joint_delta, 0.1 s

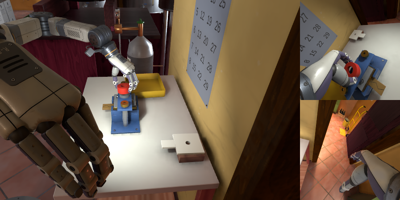R joints 97 13 -57 79 55 -106 52, 624 -35 399, 0 0 -100, 100 0 0, 96, tips 15 -12 123, 21 106 124, 4 106 125, -13 107 122, -28 104 102. L joints 99 108 -100 117 80 -54 12, 409 506 147, 0 0 -100, -100 0 0, 47, tips 16 -14 124, 24 -75 125, 6 -76 125, -10 -41 57, -21 -41 52. Torso joints 638. Base. Camera 785 -161 598, -30 77 -56, 92 38 3

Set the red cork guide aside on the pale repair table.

R500500500502500499501500 L506546532517513460493485t502476496i499513498m500510497r499499499l500499499 B500500500
